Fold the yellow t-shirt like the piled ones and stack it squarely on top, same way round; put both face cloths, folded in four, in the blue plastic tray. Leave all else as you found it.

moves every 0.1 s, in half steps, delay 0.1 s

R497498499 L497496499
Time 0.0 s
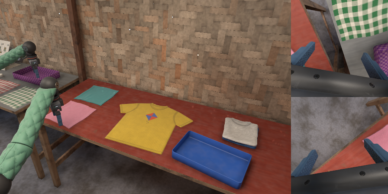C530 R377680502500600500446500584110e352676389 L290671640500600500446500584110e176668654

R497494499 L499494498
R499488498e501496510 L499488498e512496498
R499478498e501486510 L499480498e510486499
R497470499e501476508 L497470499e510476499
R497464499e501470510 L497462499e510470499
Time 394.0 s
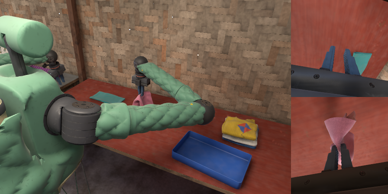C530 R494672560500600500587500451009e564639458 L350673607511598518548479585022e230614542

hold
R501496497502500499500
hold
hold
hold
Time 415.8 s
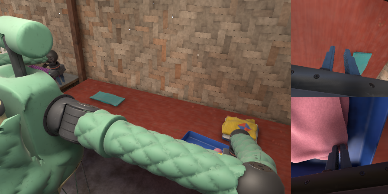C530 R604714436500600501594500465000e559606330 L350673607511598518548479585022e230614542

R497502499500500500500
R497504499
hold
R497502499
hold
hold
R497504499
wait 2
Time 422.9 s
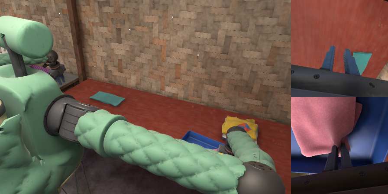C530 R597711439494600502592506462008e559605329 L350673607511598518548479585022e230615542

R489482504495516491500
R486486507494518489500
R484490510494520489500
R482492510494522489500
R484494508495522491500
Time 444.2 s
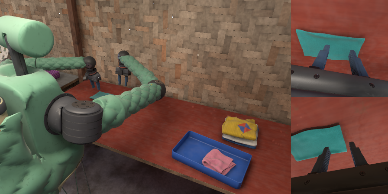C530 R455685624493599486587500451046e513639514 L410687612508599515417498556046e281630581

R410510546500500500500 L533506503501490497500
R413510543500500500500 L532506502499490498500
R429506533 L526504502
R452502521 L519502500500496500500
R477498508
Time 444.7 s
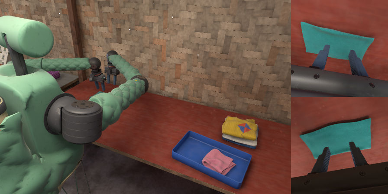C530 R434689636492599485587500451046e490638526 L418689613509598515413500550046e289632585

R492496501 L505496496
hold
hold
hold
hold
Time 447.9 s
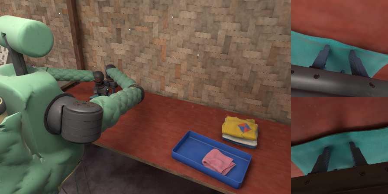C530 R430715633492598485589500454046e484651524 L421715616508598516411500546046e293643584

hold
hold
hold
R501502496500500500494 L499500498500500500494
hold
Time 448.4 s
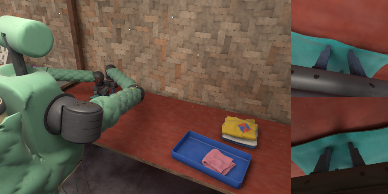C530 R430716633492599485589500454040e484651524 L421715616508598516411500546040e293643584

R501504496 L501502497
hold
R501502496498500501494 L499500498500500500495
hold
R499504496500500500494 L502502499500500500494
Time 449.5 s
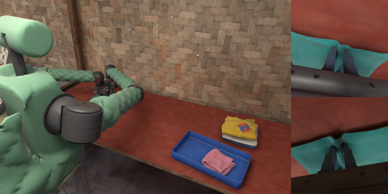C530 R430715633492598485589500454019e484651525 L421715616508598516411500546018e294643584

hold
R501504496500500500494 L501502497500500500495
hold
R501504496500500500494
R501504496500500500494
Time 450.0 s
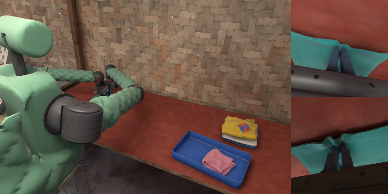C530 R430715633492599485589500454011e484651525 L421715616508598516411500546007e294643584

R501504496500500500495
R501502496498500501495
R501504496499500503495
hold
hold
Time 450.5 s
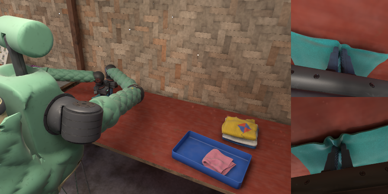C530 R430715633491598484589500454010e484651525 L421715616508598516411500546007e294643584

hold
R499502496
hold
R501504496 L499504498
hold
hold
L499502498
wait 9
L501504497
hold
L499502496
hold
hold
L501504497
hold
L499502498
hold
hold
hold
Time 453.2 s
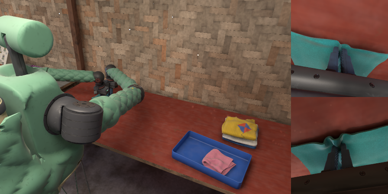C530 R430715633491598484589500454010e484651524 L421715616508598516411500546007e294643584

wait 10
L501504497
hold
hold
L499502498
hold
hold
hold
hold
hold
hold
R499492496 L501492496
R499480496 L501480496
R501464497 L499464496
R501452497501500497500 L499450496500502500495
R501446496 L501444496
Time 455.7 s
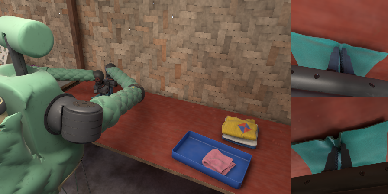C530 R430712633491598484589500454009e485650525 L420712616508598516411500546006e293642584

R499446496 L500448494
R501448497 L501448496
R499450498 L501452497e506482506
R501458497 L501460497
R501470497 L501472496
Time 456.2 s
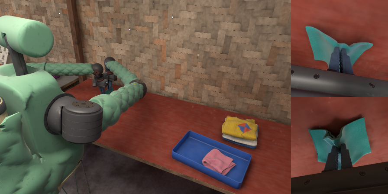C530 R429699633492599485589500454009e487644526 L420699616508598516411500547004e292637585

R501484497 L501484496
hold
hold
hold
hold
R501476497 L501476496
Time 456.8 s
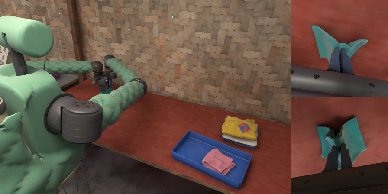C530 R429696633492598484589500454009e488642526 L420696616508598516411500547004e292635585

R501456497 L501456496
R501436496 L501438496498500501500
R501430491 L502432493
R504434486 L504434488
R507444478501502502500 L507446478500502500500
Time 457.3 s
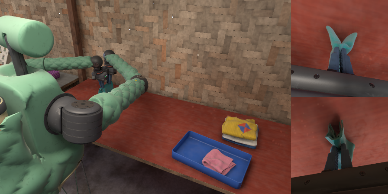C530 R430685633492599485589500454009e490637526 L420685615508599515411500547004e292632586

R513454459501504502500 L512454460500504500500e513486506
R520460440500504500500 L518458443500504500500e515488507
R523466424500504500500e559492475 L519464428500504500500e520494508
R523472420498504501500e564488471 L519472421500504500500e521500505
R524478422498504501500e562482470 L518478424500504500500
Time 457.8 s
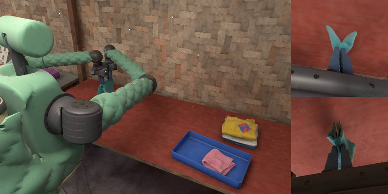C530 R433674621492599486587500451009e504634521 L424673604509598515413500549004e294627587

R521486425498506501500e559478469 L518486428498506501500
R519488428498506501500e552482472 L517490433
R519490428498506501500 L518492430498506501500
R518492430 L517492433500506500500
R519494428498504501500 L516492431500504500500
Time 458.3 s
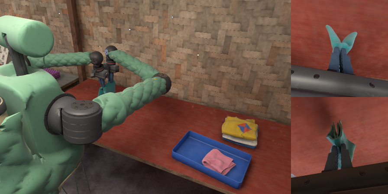C530 R438670602491599486585500447008e521629511 L428670586509599514415500552004e299627589

R519494426500506500500 L518492428500504500500
R519494428500506500500 L518492428500506500500
R521494427498504501500 L518494428500506500500
R521496425498504501500 L517494426498506501500e535506509
R518496424498506501500 L517496426498506501500e537506508
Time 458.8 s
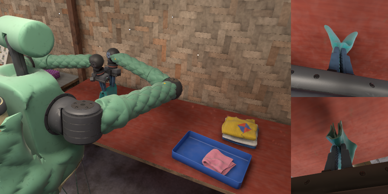C530 R444669584491599486583500444008e535631500 L433669568510598514417500556004e307628591

R519496426500506500500 L516496429e539508508
R515496440500504500500 L512496443500504500500e535510505
R510498456 L510496456e527504505
R505496477498502501500 L505496477e513506502
L501498491e506504500
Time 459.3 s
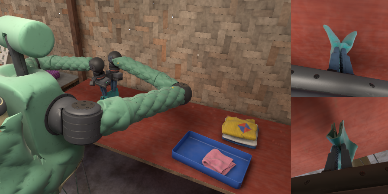C530 R447669568490599487581500441008e544633490 L436668552510599514419500559004e316629593

Le502504499
hold
hold
hold
hold
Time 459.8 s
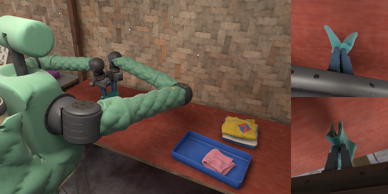C530 R448669567490598486581500441008e545633490 L436668551510599513419501559004e317629593

hold
hold
hold
hold
hold
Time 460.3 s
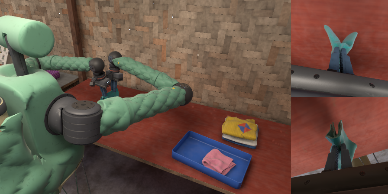C530 R448669567490598486581500441008e545633490 L436668551510599513419501559004e317629593

hold
B500496500
B499490500
B498483500
B498475500
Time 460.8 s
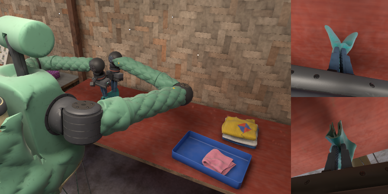C530 R449669566490598486581500441008e546633489 L437668551511599513419501559004e318629592

B498468500
B497462499
R499498498 B496455499
B496449500
B496445500
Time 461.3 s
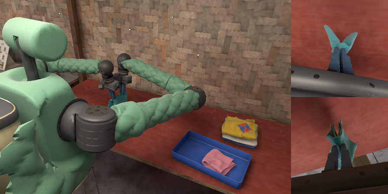C530 R464669556490598486581500441008e561633478 L453668541510599513419501559004e334629582

B495440499
B494435499
B495433499
B495431498
B494429499
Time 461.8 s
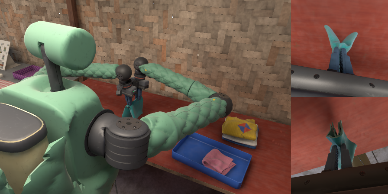C530 R492669538490598486581500441008e588633460 L480668522510599513419500559004e361629564

B494428499
B494429499
B494428499
B494430499
B495433499
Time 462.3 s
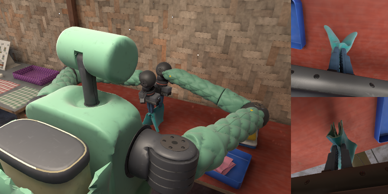C530 R523669517490598486580500441008e619633439 L511668501510599513420501559004e392629543

B495436499
B495439499
B495445499
B496451499
B497455499
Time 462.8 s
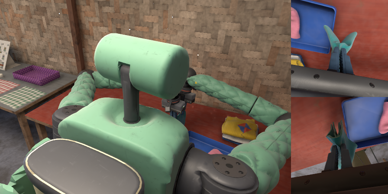C530 R551669498489598486580500440008e647633420 L540668482510599513420500560004e420629525

B497462500
B497469500
B498475500
B499483500
B499490500
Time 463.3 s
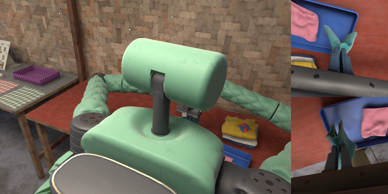C530 R567669487489598486580500440008e663633409 L556668471510599513420500560004e436629514

hold
hold
hold
hold
hold
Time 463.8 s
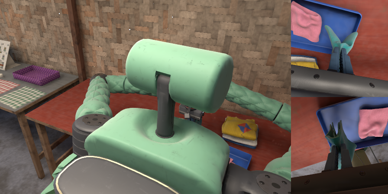C530 R569669486490598486580500440008e665633407 L557668470511599513420501560004e438629513

hold
hold
hold
hold
hold
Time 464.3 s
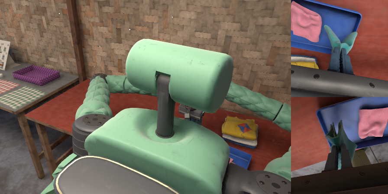C530 R569669486490598486580500440008e665633407 L557668470511599513420500560004e438629513

hold
R491498503501500502500 L491498503501500502500
R478498510503500503500 L478498510503500503500
R464498519504500505500 L464498519504500505500
R459498523506502506500 L457498523506500506500
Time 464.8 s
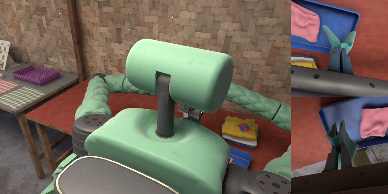C530 R567669487489598487580501440008e663633409 L555668472509599514420499560004e436628513

R455500524507502508500 L457500523507500508500
R457500523507500508500 L457502523507502508500
R459502523505500509500 L459502523505502509500
R459502523507500508500 L459502523505500509500
R460502525507500508500 L459504523507500508500
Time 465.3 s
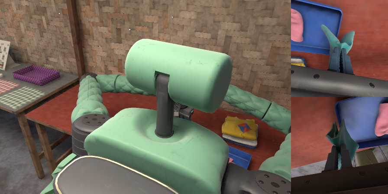C530 R555670494482598491580509440008e657636415 L544669479503598519420491560004e425627510

R458502525507500508500 L460506525507500508500e467490490
R457508528507502508500 L457510528507500508500
R455516530508502510500 L455514530508500510500
R460522526508500510500 L459522527508500510500
R469524521508500510500 L469524521508500510500
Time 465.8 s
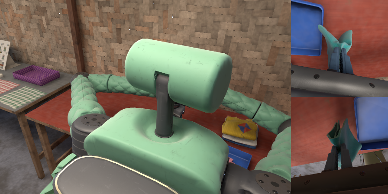C530 R544672502475597497579518441008e650640421 L532672486496597525421482559004e414625508

R484530510508500510500 L486530509508500510500
R499536498510500511500 L501536497508500510500
R515534488510500511500 L515534488508500510500
R523526481508500510500 L523526481508500510500e552512516
R530514477505500507500 L528516476505500507500e555492517
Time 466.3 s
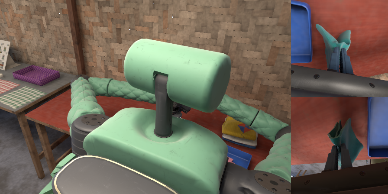C530 R541681504467594503577529443008e650649417 L529681489488594531423472558004e416628508

R531506472 L533506472503500503500e557474518
R538502468501500504500 L538500468e565466518
R541502465 L541500465501500504500e572464519
R544500468503500503500 L543500466e575478514
R544502468 L543502466501500504500e572478513
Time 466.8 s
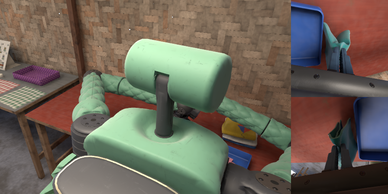C530 R550684497463593506575533443008e659652407 L538684482485593534424467557004e432622513

R539504467 L539504467e569474510
R538506468 L539506467e565478509
R538512468 L538510468
R538508470 L538508470
R538512470 L538512468e562496502
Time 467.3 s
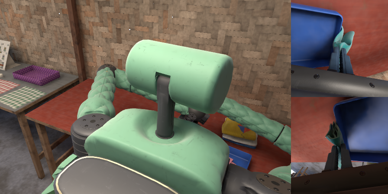C530 R560686489463593507575534443008e667654396 L549686474483593534425466556004e450617515

R536514470 L538514470e566478500
R537518472 L536516470e558486501
R533520474 L531520472e548512498
R524518479 L523520479e535520498
R517508488 L516510486
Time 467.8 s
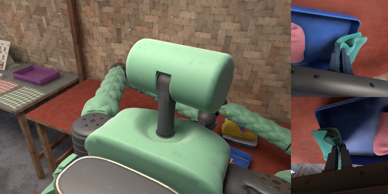C530 R570692482463592506575534443008e674656386 L558692467483592534425466556004e465615515

R506506494 L507506491
hold
R497498499
hold
hold
hold
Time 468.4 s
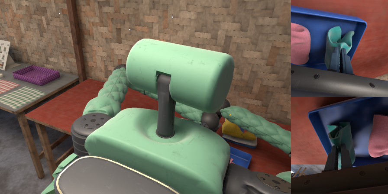C530 R572693481463593506575534443008e675656383 L561693465483593534425466556004e469617515

hold
R496484501 L494486502499500498500
R492472503499500498500 L491472503499500496500
R486460507496498495500 L486460507499500496500
R481454511496498495500 L481456511496500495500
R477454514496500495500 L477456514496500495500
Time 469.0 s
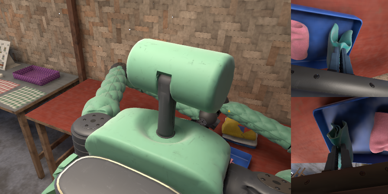C530 R571688482465593505576532443008e674653386 L559688466486593533424468557004e464614515

R476458515496500495500 L476458515496500495500
R474460517496500495500e485490531 L474462515496500495500e449480499
R473464520498500494500e474480547 L473464520496500495500
R467464522497500492500 L467464522496500495500
R464468523495500493500 L464470523496500495500
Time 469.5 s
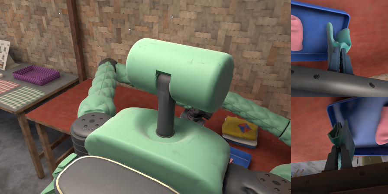C530 R564678487469595502577526442008e669647397 L552678471491595529423475558004e450609515

R460470526496500495500 L462472526496500495500
R460480526496500495500 L462480526497500497500
R461488528 L459488527e435496489
R459494529 L457494530e437498488
R454500531503500501500 L454500533e438502486
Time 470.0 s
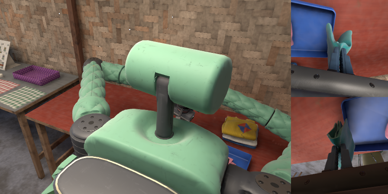C530 R553673495473596499578521442008e660642410 L542673479494596527422478559004e432607513

R450500534 L453500535503500501500
R450510534503500501500 L450508532
R454508531503500503500 L455508530501500504500
R467508522 L467510522501500504500
R483514512503500503500 L481516513503500503500
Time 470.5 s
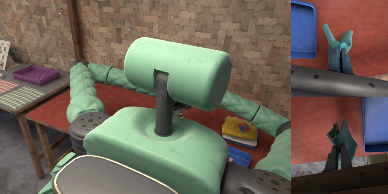C530 R541675504471596500578524442008e650642419 L529675488492596528422477559004e416607509

R498528501505500507500 L498528501506500506500
R509540490508500510500 L510538492508500510500
R520534485508500510500 L520534485508500510500
R527524480506500506500 L526524476505500507500e556508515
R533510472504500505500 L534510471503500503500e561506517
